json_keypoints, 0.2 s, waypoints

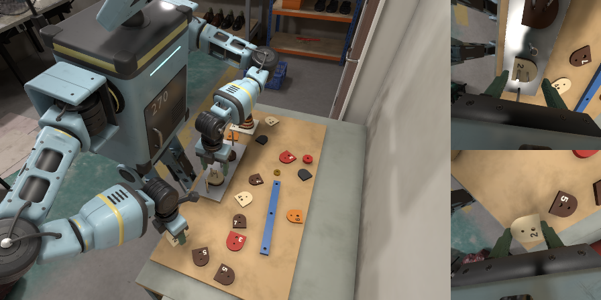R 238 -316 64, 1 0 -100, 91 -41 1, 59. L 265 -61 90, 1 0 -100, 100 -1 1, 69. Base. Camera 546 -603 840, -27 62 -73, 93 37 -4
{"right": {"points": [236.1, -315.8, 184.1, 201.9, -299.7, 63.6, 273.7, -332.2, 64.6]}, "left": {"points": [264.1, -60.8, 210.4, 309.5, -61.6, 90.8, 220.7, -60.5, 90.0]}, "base": [0.0, 0.0, 0.000]}

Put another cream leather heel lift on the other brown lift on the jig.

{"right": {"points": [269.7, -284.2, 231.1, 235.6, -281.4, 110.9, 305.1, -288.5, 111.3]}, "left": {"points": [282.4, -44.3, 256.4, 328.0, -46.0, 136.8, 239.3, -41.0, 136.0]}, "base": [-0.1, 0.0, 0.000]}
